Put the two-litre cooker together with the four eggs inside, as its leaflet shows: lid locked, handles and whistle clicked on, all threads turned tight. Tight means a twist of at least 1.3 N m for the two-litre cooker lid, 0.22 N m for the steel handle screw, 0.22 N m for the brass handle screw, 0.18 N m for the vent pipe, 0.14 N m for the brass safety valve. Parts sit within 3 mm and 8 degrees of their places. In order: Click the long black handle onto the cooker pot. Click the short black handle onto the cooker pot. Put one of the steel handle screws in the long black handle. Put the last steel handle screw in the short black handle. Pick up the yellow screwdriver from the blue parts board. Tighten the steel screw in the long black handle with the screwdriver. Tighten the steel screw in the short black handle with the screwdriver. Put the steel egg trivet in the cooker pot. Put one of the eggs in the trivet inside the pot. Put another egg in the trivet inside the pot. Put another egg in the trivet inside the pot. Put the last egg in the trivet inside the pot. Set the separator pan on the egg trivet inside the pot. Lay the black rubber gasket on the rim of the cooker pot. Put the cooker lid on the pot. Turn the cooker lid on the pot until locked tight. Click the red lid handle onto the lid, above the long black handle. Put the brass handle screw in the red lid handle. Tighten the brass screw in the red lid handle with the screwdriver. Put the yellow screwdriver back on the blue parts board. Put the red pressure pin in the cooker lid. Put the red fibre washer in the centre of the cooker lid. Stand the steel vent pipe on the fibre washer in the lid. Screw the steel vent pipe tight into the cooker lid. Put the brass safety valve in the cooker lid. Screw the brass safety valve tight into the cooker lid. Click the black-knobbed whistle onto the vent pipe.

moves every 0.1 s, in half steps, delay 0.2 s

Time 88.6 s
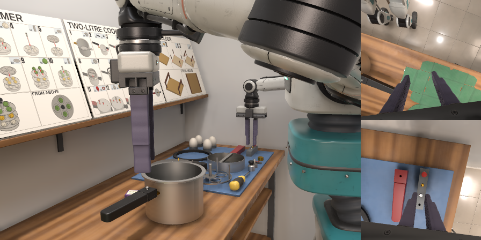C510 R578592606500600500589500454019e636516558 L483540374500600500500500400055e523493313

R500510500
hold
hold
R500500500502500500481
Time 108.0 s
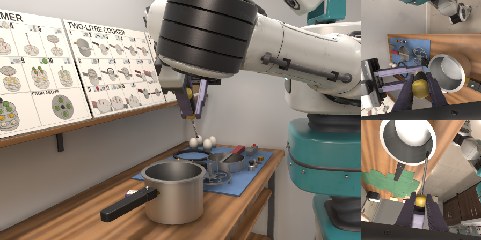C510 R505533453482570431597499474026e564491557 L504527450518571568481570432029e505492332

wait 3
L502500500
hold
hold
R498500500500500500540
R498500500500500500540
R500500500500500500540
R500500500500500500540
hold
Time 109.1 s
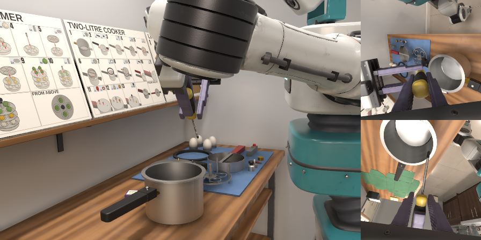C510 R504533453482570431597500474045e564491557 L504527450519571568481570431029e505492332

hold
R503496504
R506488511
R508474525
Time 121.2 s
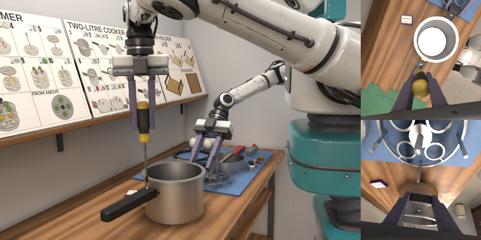C510 R511582495462571441584500445053e600509568 L476538441500600500598500521029e499471370

L502500500500388500500e515474504
L500500500500386500500
L500498500500386500500
L502500500500394500500
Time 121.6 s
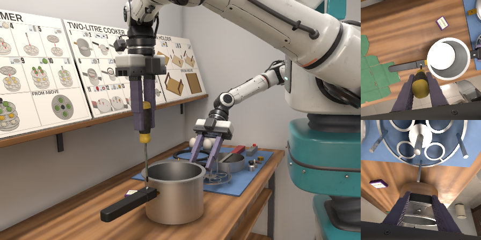C510 R511582495462571441584500445053e600509568 L476538441500600500549500587029e502466370

L502500500500434500500
hold
hold
L500500500500500500500
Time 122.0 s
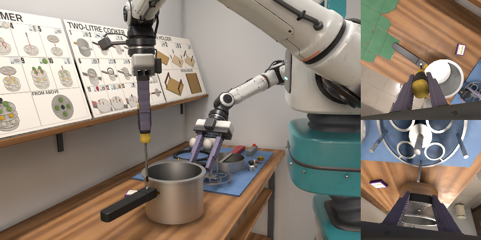C510 R511582495462571441584500445053e600509568 L476538441500600500480500598029e505462372

hold
L500500500500492500500
L500498500500452500500
L500498500500418500500e518476512
L500498500500438500500
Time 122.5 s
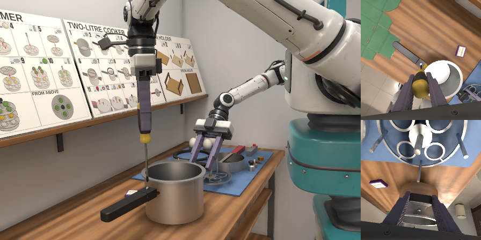C510 R511582495462571441584500445053e600509568 L476538441500600500476500597029e505461372

hold
L500500500
hold
hold
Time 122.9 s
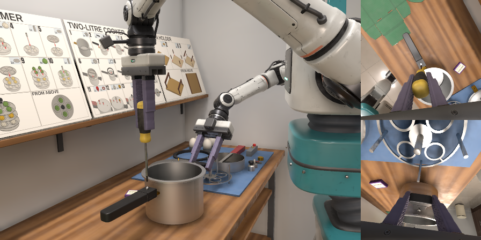C510 R511582495462571441584500445053e600509568 L476538441500600500440500580029e507458373

L500502500
L500506500
L500510500
L500514500
L500518498
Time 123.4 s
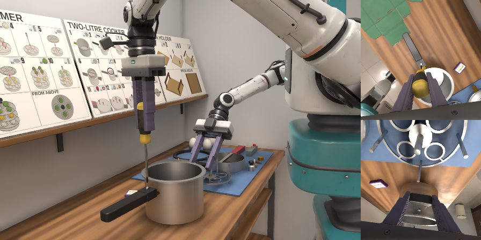C510 R511582495462571441584500445053e600509568 L476538441500600500440500580029e507458373

L500518498
L500514500
L502510500
hold
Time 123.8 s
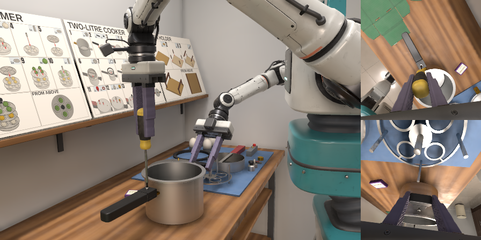C510 R511582495462571441584500445053e600509568 L476542440500600500440500580029e506460373

hold
L500510500498548500500
L500510500498598500500
L498510498500616498500
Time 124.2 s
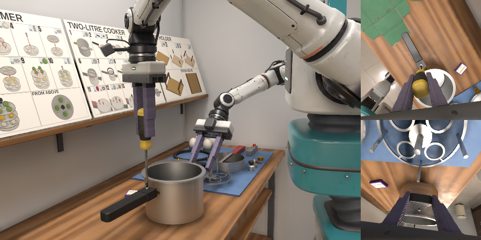C510 R511582495462571441584500445053e600509568 L476542440500600500443500582029e506459373

L498510498500616498500
L498510500500616498500
L498510500500616498500e485524494
L498510500500616498500e487522494
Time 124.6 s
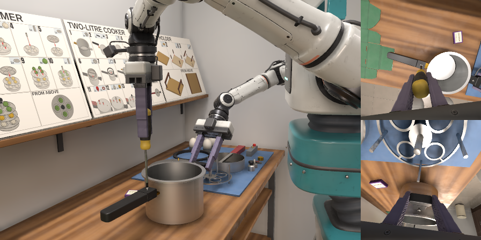C510 R511582495462571441584500445053e600509568 L476542441499600500525501597029e502465371

L498510500500616498500e487526492
L498510500500618498500e487528494
L500510500500618498500e489526493
L500510500500616498500e489524495
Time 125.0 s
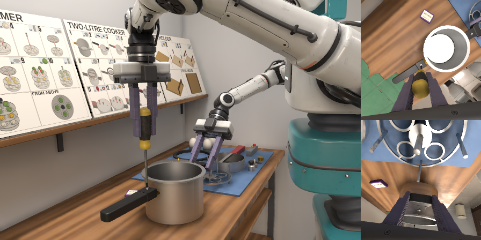C510 R511582495462571441584500445053e600509568 L476542441500600499590501544029e500470370

L500510502500616498500e491524493
L500510502500616498500
L500510502500616498500
L502510500500618498500
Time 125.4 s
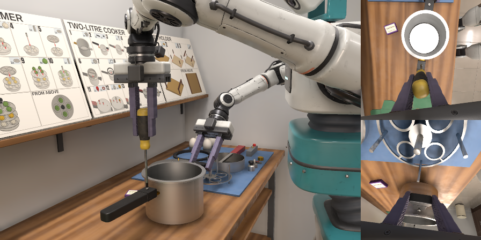C510 R511582495462571441584500445053e600509568 L476542441499600500591500460029e498474369

L502510500500618498500
L502510500500616498500e494518497
L502510500500616498500e496514499
L502510500500616498500
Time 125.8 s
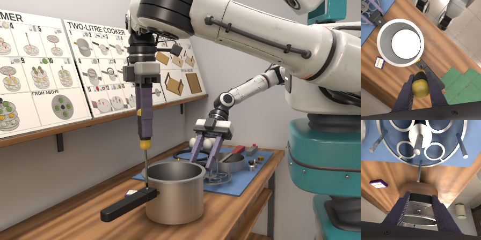C510 R511582495462571441584500445053e600509568 L476542441499600500528500404029e496479369

L502510500500616498500
L502510500500616498500
L502510500500610498500
L502510500500570500500
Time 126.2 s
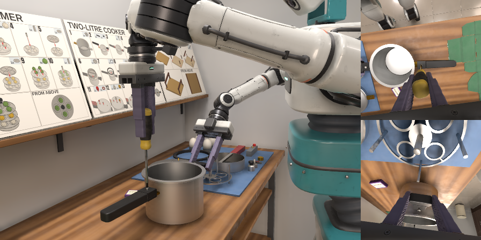C510 R511582495462571441584500445053e600509568 L476542441500600500445500416029e495482369

L500506500
L500492500500498498500
L500478500500482498500e505480503
L500474500500446500500
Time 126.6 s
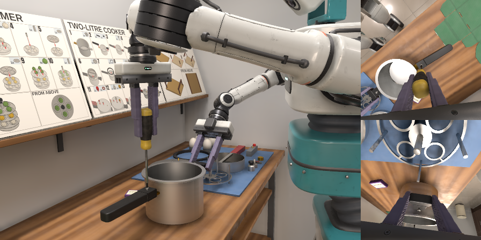C510 R511582495462571441584500445053e600509568 L476542441500600500416500445029e494484369

L500484500500408502500
L500496500500390500500
L498498502500388500500
L498498502500388500500e508480503
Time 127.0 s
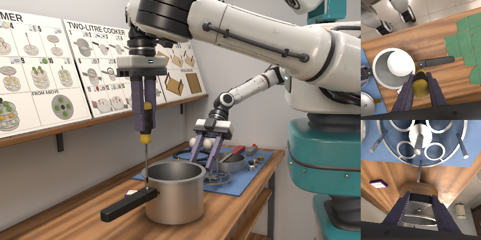C510 R511582495462571441584500445053e600509568 L476538441500600500453500412029e495481369

L498500500500386500500
L498498498500386500500
L498500498500386500500
L500500498500386502500e509478495
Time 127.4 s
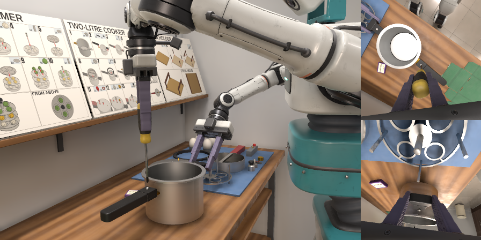C510 R511582495462571441584500445053e600509568 L476538441500600499536499407029e497477370

L500500498500386502500
L500498500502388502500
L498500500502388500500
L500500498500386500500e512476502
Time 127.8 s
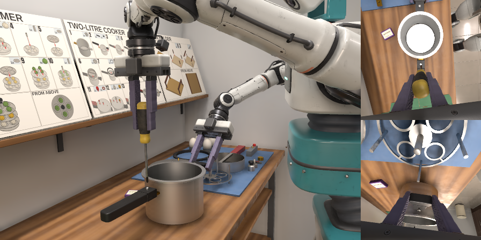C510 R511582495462571441584500445053e600509568 L476538441500600499594500466029e498473370

L502500498500386500500
L502498498500388500500
L500498498500388500500
L500500500500386500500e515472508
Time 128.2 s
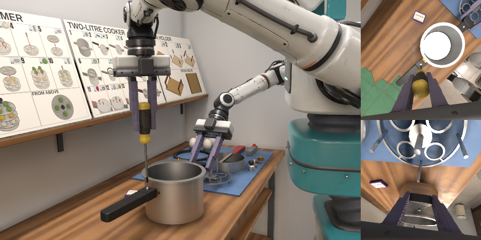C510 R511582495462571441584500445053e600509568 L476538441500600500587500549029e501469370

L502500500500386502500
L502498500500386502500
L502498500500386500500
L502500500500388500500
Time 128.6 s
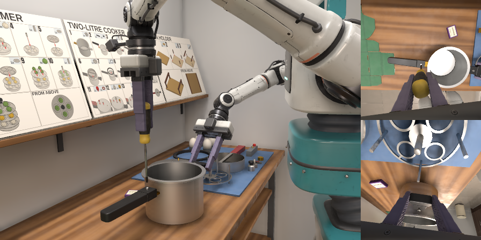C510 R511582495462571441584500445053e600509568 L476538440500600500520500598029e504463371

L502500500500396500500e518474516
L502500500500434500500
L500498502500476500500
L500500500
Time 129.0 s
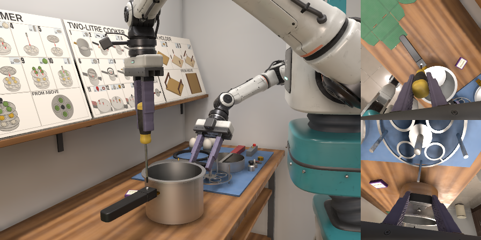C510 R511582495462571441584500445053e600509568 L476538440500600500445500584029e507458373

hold
hold
L500502500
L500504500
L500508500
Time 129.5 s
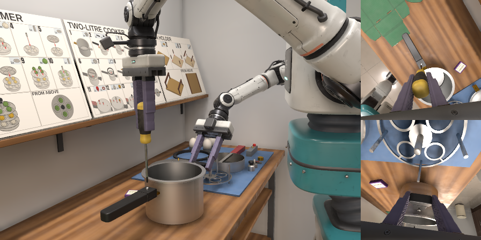C510 R511582495462571441584500445053e600509568 L476538441500600500442500581029e508457374

L500514500
L500518500
L500518500
L500512498
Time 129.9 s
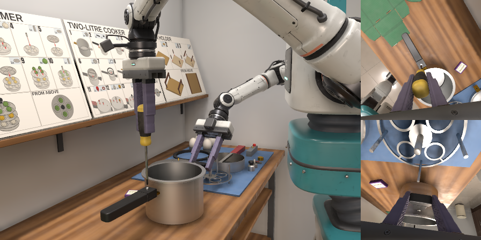C510 R511582495462571441584500445053e600509568 L476540441500600500442500581029e507458374

L500510500
hold
hold
L500510498500548498500
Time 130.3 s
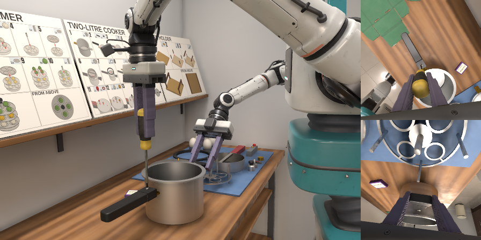C510 R511582495462571441584500445053e600509568 L476542441500600500442500581029e507458374

L498510498500596498500
L498510498500614498500
L498510498500616500500
L498510498500616500500e486524488
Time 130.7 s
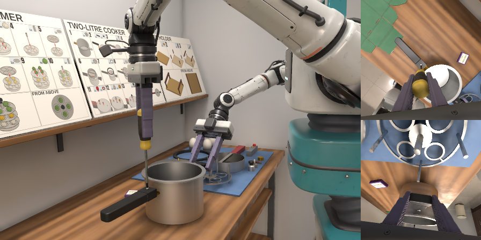C510 R511582495462571441584500445053e600509568 L476542441500600500473500596029e505461373

L498510498500616498500e487524492
L498510500500616498500e485526494
L498510500500616498500
L498510500500616498500
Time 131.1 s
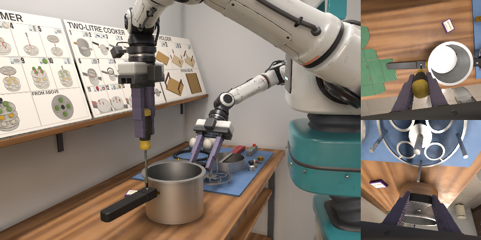C510 R511582495462571441584500445053e600509568 L476542441500600500556500583029e502466371

L500510500500616498500
L500510500500616500500
L500510500500616498500e491522495
L500510500500614498500e492520497
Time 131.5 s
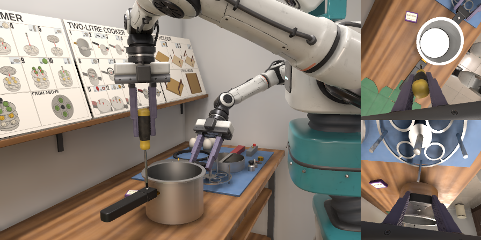C510 R511582495462571441584500445053e600509568 L476542441500600500599500512029e499472370

L500510500500614498500e492522497
L500510500500616498500e492522497
L500510500500616498500e492522499
L502510500500616498500e492522499
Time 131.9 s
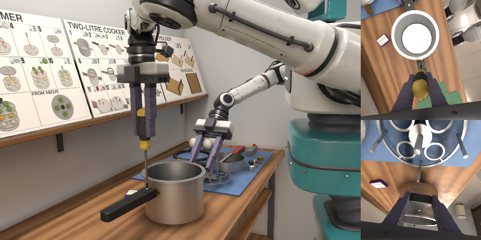C510 R511582495462571441584500445053e600509568 L476542441499600500574500433029e497476369

L502510500500616500500e492522499
L502510500500616500500e492520501
L502510500500616498500e494520499
L502510500500616498500e494518501
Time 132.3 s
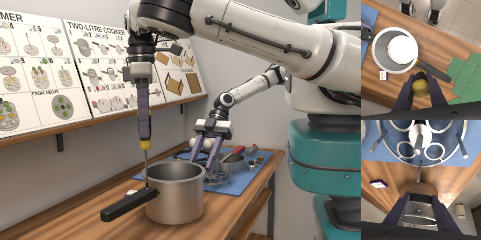C510 R511582495462571441584500445053e600509568 L476542441500600500497500400029e496479369

L502510498500608498500
L502510498500568498500
L500506500
L500492500500500500500
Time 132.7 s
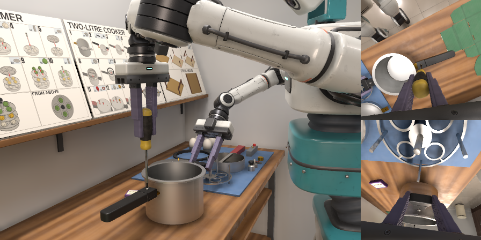C510 R511582495462571441584500445053e600509568 L476542441500600500423500436029e495483369

L500478500500484500500
L500474500500446500500
L500484502500408500500
L498494500500390500500e506480503
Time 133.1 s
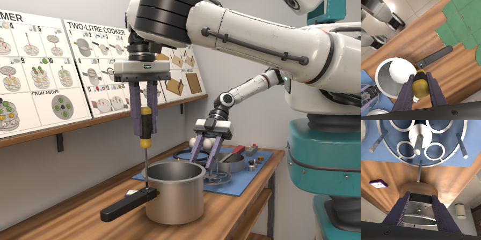C510 R511582495462571441584500445053e600509568 L476540441500600500420500440029e495482369

L498498500500386500500
L498500500500386500500
L498500500500386500500e508480499
L500500498502388500500
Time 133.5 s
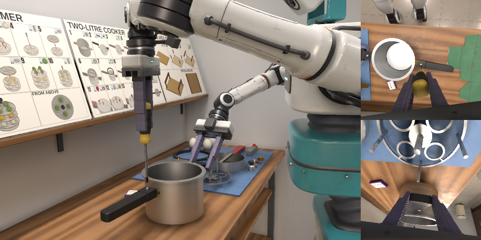C510 R511582495462571441584500445053e600509568 L476538441500600500484500401029e496478369

L500498498500388500500
L498500498500386500500
L498500500500386500500e510478501
L500500498500386500500
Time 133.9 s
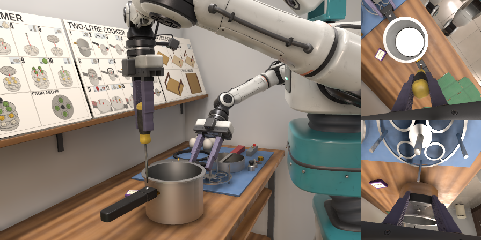C510 R511582495462571441584500445053e600509568 L476538441500600500564500423029e498474369

L502498498500386502500
L502500500500388502500
L500500500500388500500e513476504
L500500500500386500500
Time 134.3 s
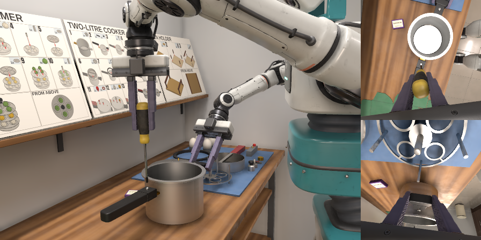C510 R511582495462571441584500445053e600509568 L476538441500600500600500499029e500470370

L500498498500386500500
L502498498500388500500
L502500500500388500500e517472508
L502500500500386500500
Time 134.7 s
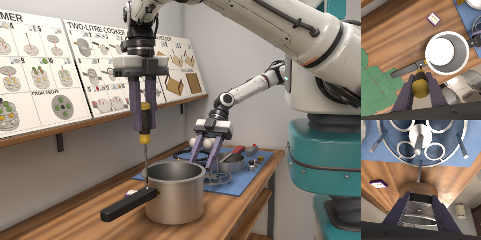C510 R511582495462571441584500445053e600509568 L476538440500600500567500575029e502465371

L502498500500386502500
L500500500500386500500
L500500500500394500500
L500500502498434500500
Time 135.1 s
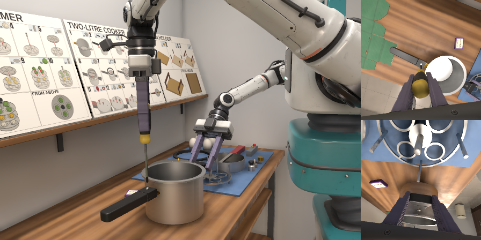C510 R511582495462571441584500445053e600509568 L476538440500600500487500599029e506459372

hold
L500500500500498500500
hold
hold
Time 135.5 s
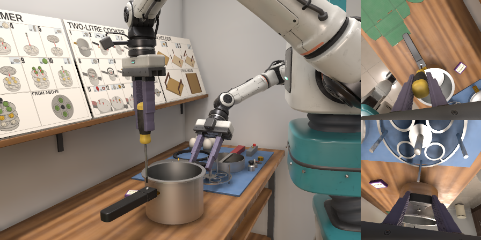C510 R511582495462571441584500445053e600509568 L476538441500600499441500580029e508457374

L500502500
L500508500
L502516500
L502520500502500500500e500500502
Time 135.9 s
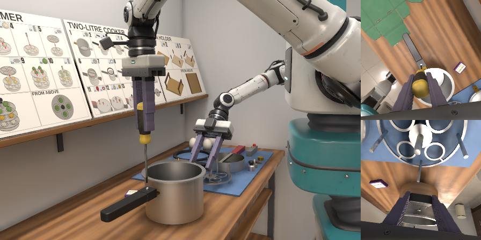C510 R511582495462571441584500445053e600509568 L476538441500600500441500581029e508457374

L500518500e500500502
L498512500e498504502
Le496504501
L500508500
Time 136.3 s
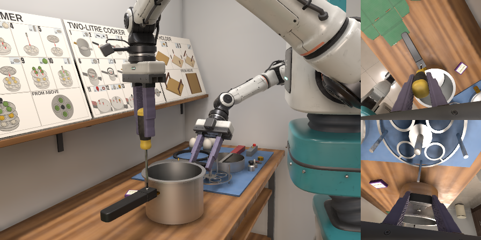C510 R511582495462571441584500445053e600509568 L476542440500600501441499581029e508457374

hold
hold
L500508500500548500500
L500508500500596500500
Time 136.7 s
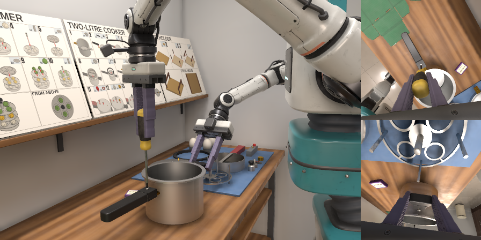C510 R511582495462571441584500445053e600509568 L476542440500600500441499581029e508457374

L498508500500612500500
L498508498502614498500
L498508498502616498500
L498508500502616500500e484526488
